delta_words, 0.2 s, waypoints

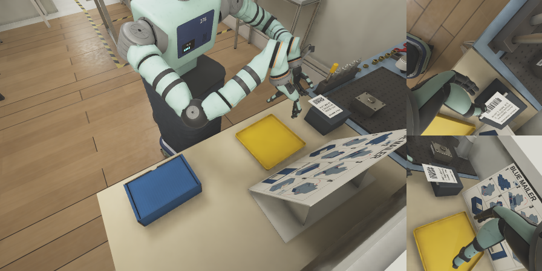R 262 521 492, -11 99 8, 82 14 -56, 81, tips 12 -11 103, 18 87 105, 3 90 105. L 440 597 664, 49 20 -85, 10 -98 -17, 30, tips 13 -18 104, 18 -60 105, 4 -61 106. Base. Camera 1463, -3 81 58, 100 4 0

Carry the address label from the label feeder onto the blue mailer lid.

R right 0 tipaway 0t500501501i500501500m500500500 L left 3 down 8 near 3 tipaway 0 close 1t500500500i500499500m500500500 B500500500
